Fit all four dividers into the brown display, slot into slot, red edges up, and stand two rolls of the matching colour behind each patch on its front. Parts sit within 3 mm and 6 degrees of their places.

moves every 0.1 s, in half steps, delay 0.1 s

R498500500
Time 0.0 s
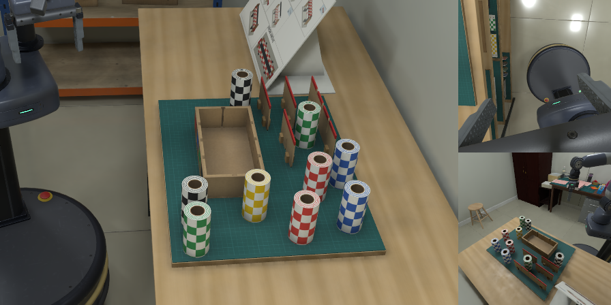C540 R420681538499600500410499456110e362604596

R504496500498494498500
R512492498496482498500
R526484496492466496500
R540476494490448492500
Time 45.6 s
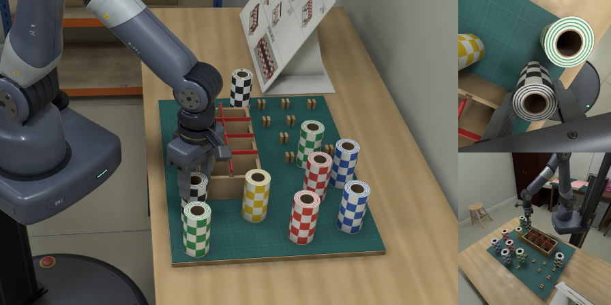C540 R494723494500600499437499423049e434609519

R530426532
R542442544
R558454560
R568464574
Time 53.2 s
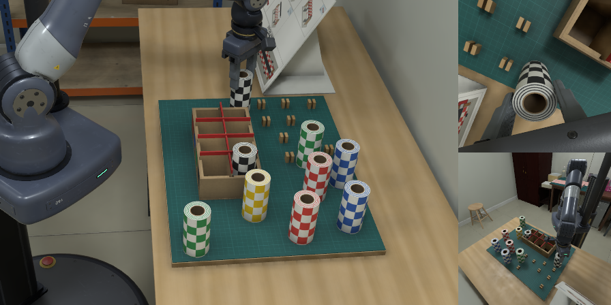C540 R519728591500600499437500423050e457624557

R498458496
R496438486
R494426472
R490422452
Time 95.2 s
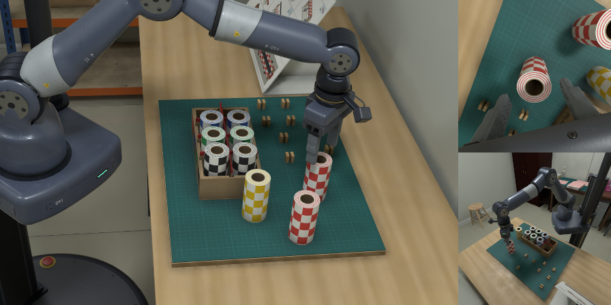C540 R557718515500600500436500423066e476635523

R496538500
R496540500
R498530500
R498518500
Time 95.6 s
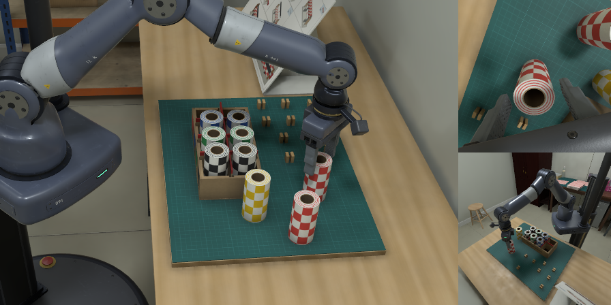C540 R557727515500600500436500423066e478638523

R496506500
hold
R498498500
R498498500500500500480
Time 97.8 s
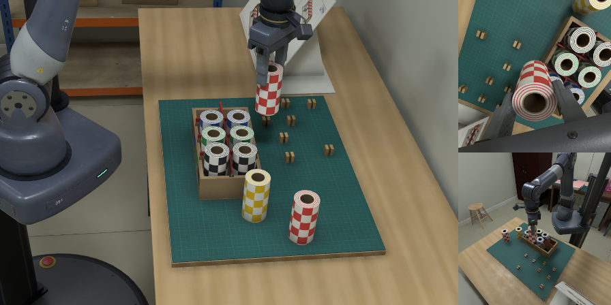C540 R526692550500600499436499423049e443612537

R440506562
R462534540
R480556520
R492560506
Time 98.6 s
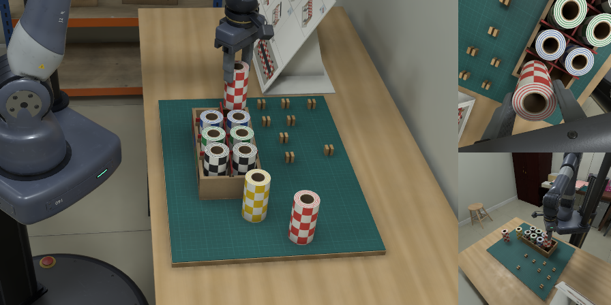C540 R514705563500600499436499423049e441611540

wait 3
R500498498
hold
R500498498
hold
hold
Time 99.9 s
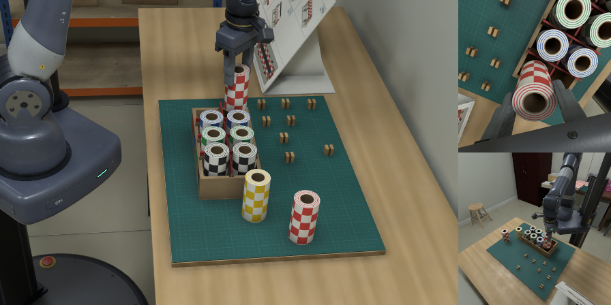C540 R515709563500600499436499423049e443612541

R498562498
R498566498
R498556498
R498542498
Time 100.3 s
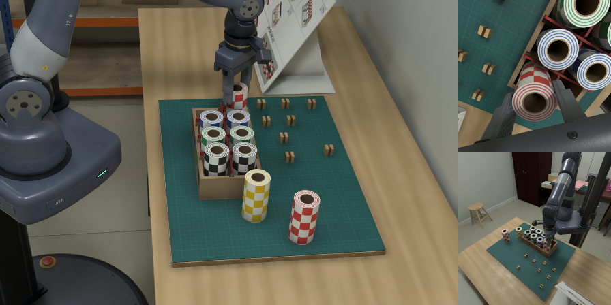C540 R515722563500600499437499423049e450615543

R498526498
R498510498
hold
hold
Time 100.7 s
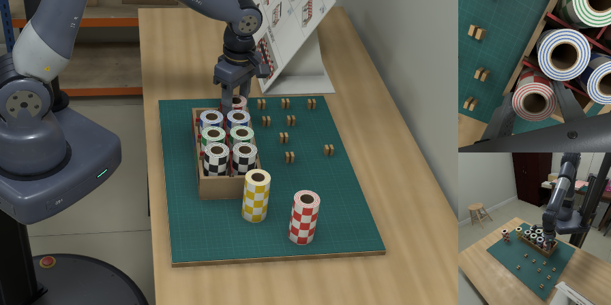C540 R515727563500600499437500423049e451616543

R498500498500500500517
hold
hold
R498498500
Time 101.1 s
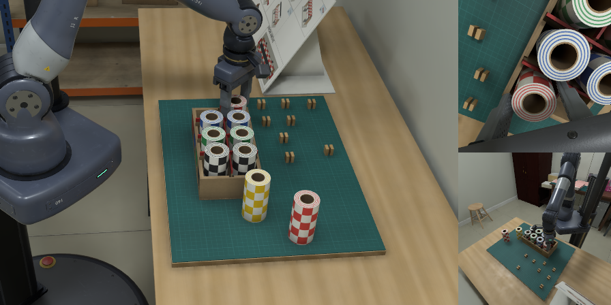C540 R515727563500600499437499423066e451616543

hold
hold
R498488498
R498470498
R500452496
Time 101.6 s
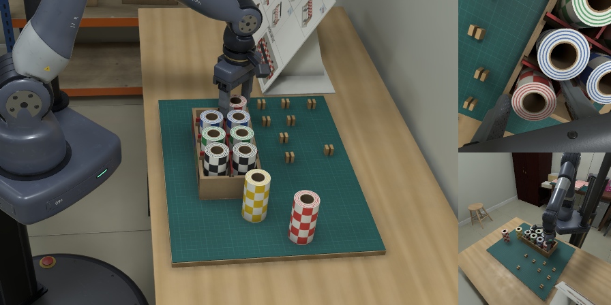C540 R515726563500600499437499423066e451616543

R504440490
R512442468
R524460438
R538480408
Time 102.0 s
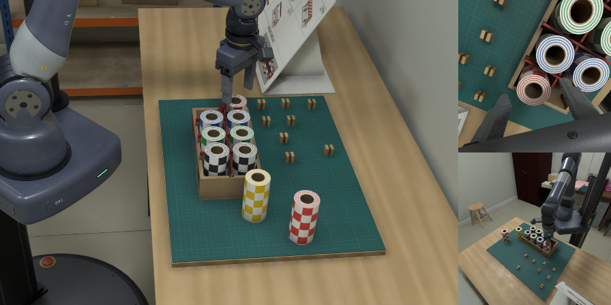C540 R517714558500600500436500423066e446613539

R544496392
R546504384
R546508384
R548508384
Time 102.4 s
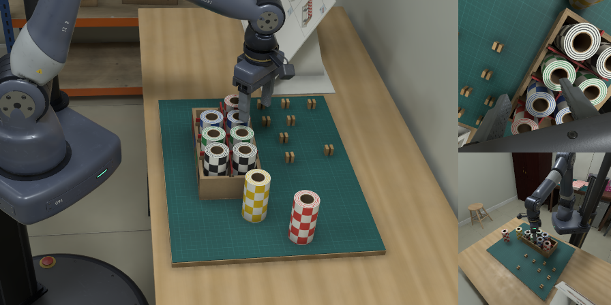C540 R526713535500600500436500423066e453616530

R548510382
R546510384
R546508382
R544508388
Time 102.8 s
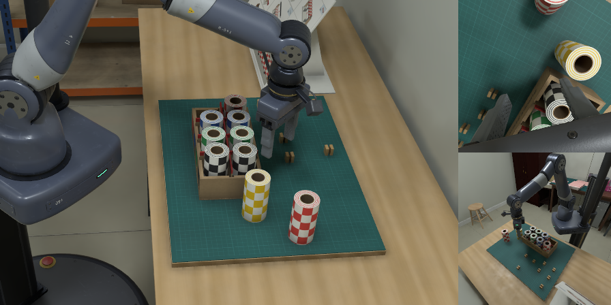C540 R536715513499600500436500423066e460621523

R542508394
R536506410
R524504438
R514502464
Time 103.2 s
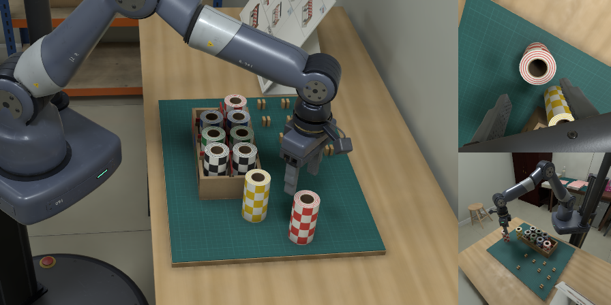C540 R546717488499600500436500423066e470631510

R504498486
hold
R496498500
hold
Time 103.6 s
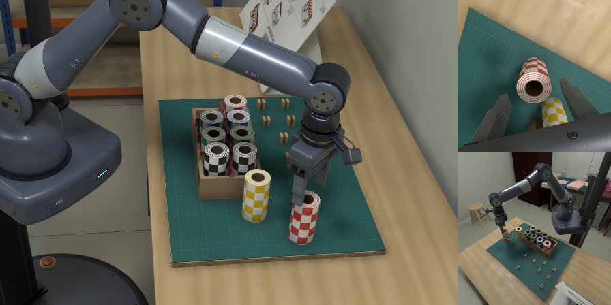C540 R547718485500600500436500423066e471632510

hold
hold
R496498502
hold
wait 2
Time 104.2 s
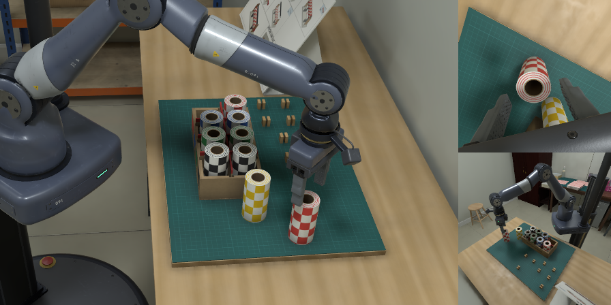C540 R547718486500600500436499423066e471632510

R498512500
R498526502500500498500
R498536502
R498540500
R498532500
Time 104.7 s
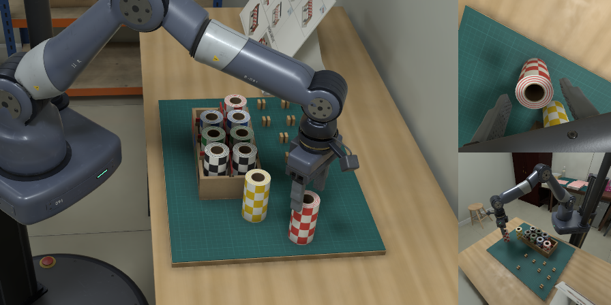C540 R547724486500600500436500423066e472634509

R498518500
R498506500
hold
hold
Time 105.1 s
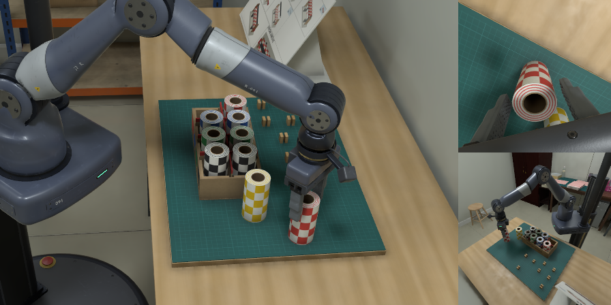C540 R547728486500600500436500423066e473635509

R496498500500500500480
hold
hold
hold
hold
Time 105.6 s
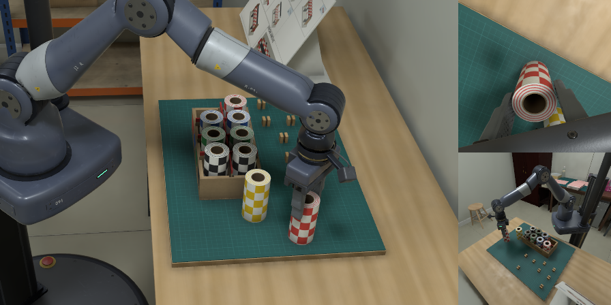C540 R547728486500600500436500423049e473635509

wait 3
R498478498
R498454498
R498420500
R496398502
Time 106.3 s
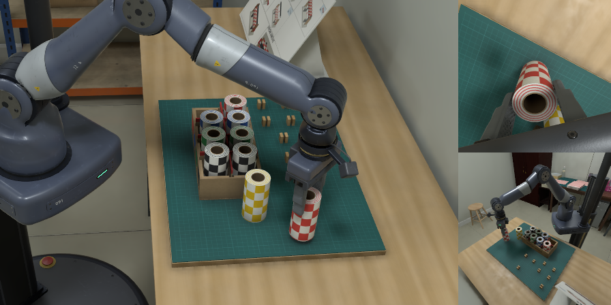C540 R547723486500600500436500423049e472634509

R492400506
R486416516
R470434544
R454442572
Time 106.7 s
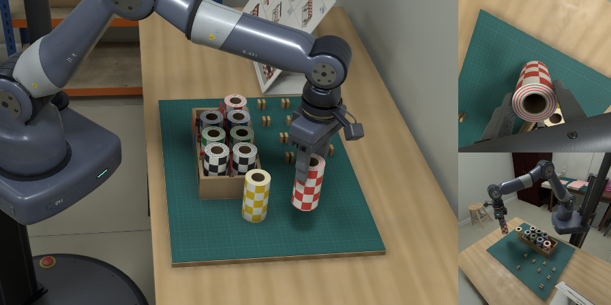C540 R545702488500600500436500423049e464626513

R440456592
R434468600
R432476604
R430476606
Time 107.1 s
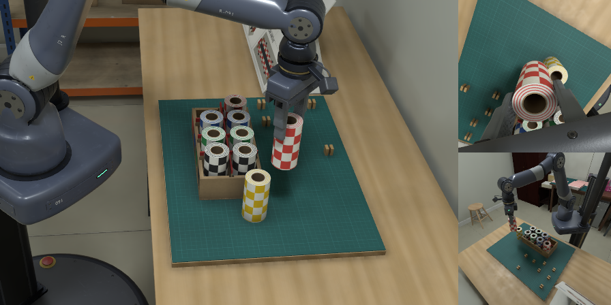C540 R533694509501600499436500423049e449614524

R430478608
R432478606
R430480608
R430484606
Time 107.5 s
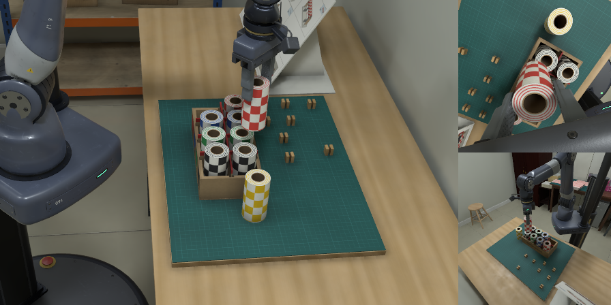C540 R520690529501600499436500423049e438609529

R434492602
R436500598
R446514582
R460528560
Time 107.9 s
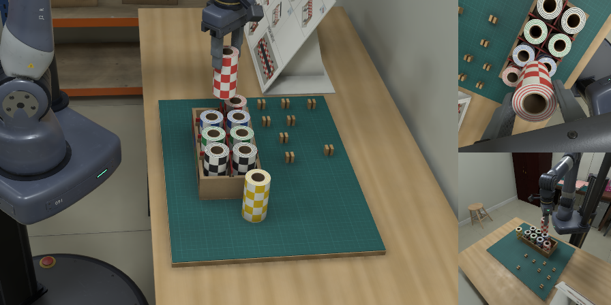C540 R504689554501600499436500423049e425606534

R478548536
R488564518
R496560504
R498546500
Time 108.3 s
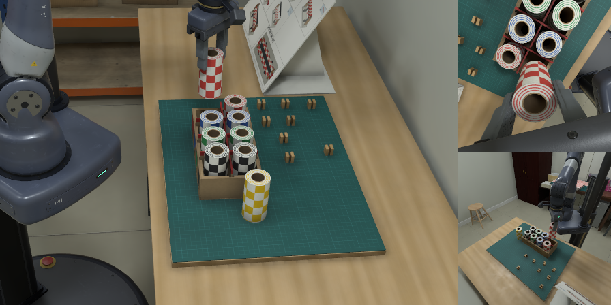C540 R500698561500600499436500423049e427606536

R498524498
hold
hold
R498498498
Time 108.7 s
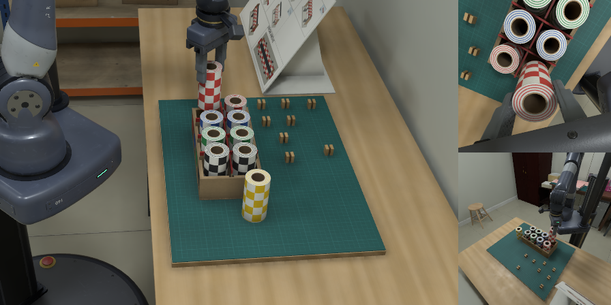C540 R500705561500600499436500423049e429607537

hold
hold
R500498498
R500500496
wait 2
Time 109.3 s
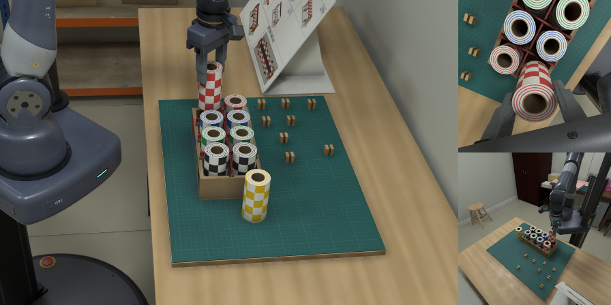C540 R500705561500600499436500423049e430607537

hold
R498504500
R498512500
R498522500
R498532500
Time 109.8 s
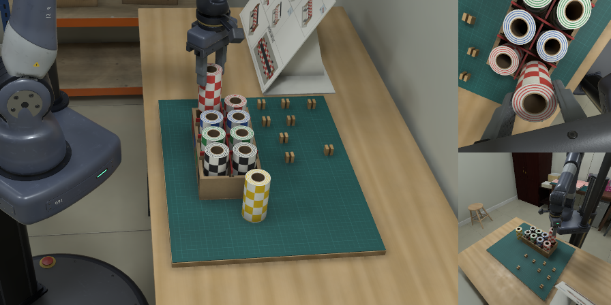C540 R500708561500600499436500423049e431608537

R498550498
R498564498
R498564498
R498558498
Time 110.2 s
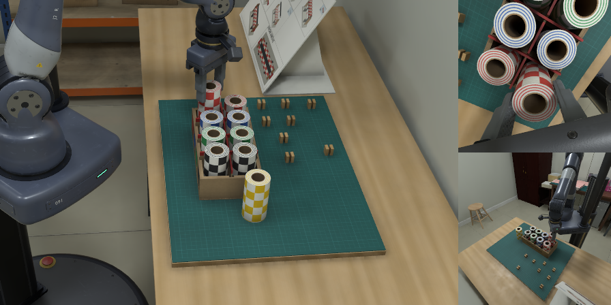C540 R500721562500600499437500423049e438610540

R498540498
R498524498
R498510498
hold
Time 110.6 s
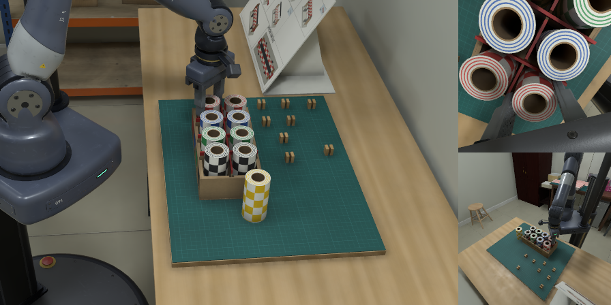C540 R500727561500600499437500423049e441611541

hold
R498498498
hold
hold
R500498500
R500500500500500500517
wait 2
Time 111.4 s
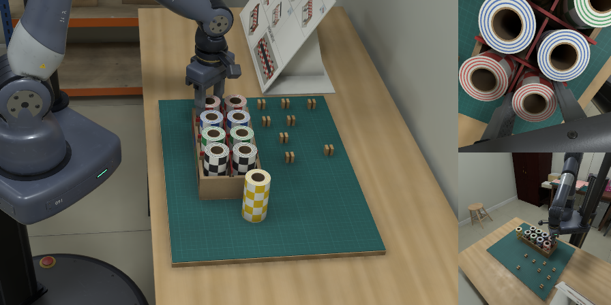C540 R500728561500600499437500423057e442612541

R498500498
hold
R498498498
R498492498
R498480498
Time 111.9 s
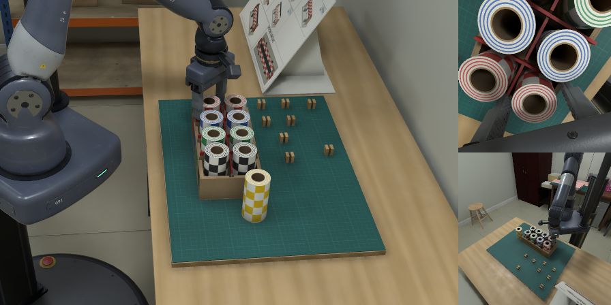C540 R500727561500600499437500423066e441611541

R500460500
R500434500
R498416500
R498410498
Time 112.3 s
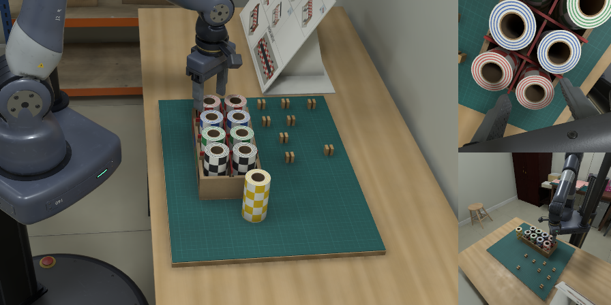C540 R500717561500600499436500423066e434608539

R498416498
R498440498
R500464500
R500484500
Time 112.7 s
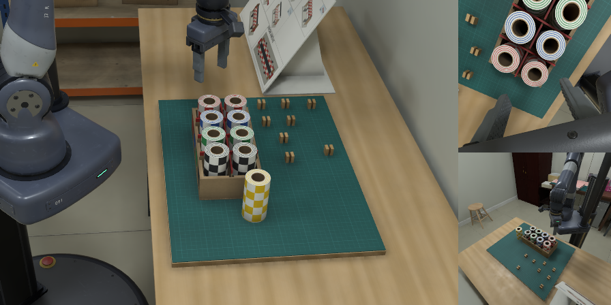C540 R500701561501600499436500423066e428607536

hold
hold
hold
hold
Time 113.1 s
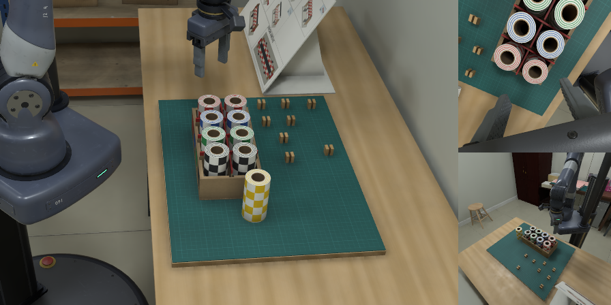C540 R500700562500600499436500423066e428607536

hold
hold
hold
hold
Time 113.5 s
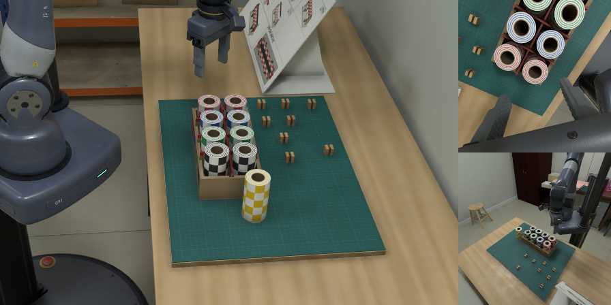C540 R500700562500600499436500423066e428607536

hold
hold
hold
hold
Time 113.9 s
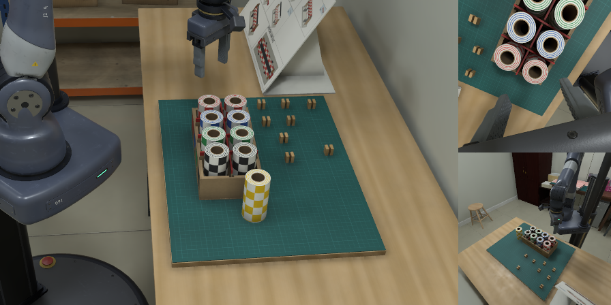C540 R500700562500600499436500423066e428607536

done
